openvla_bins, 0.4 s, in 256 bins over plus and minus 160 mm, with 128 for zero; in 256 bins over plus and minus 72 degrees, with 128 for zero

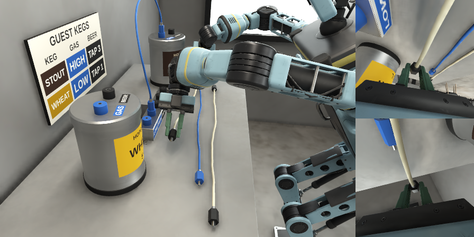R 123 -322 1452, -9 33 94, -99 -12 -5, 24. L -15 46 843, -14 98 -12, 99 13 -8, 24. Base. Camera 546, 1 -86 -51

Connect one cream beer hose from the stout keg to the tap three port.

134 81 86 113 135 150 0 132 69 123 147 115 128 0 128 128 128
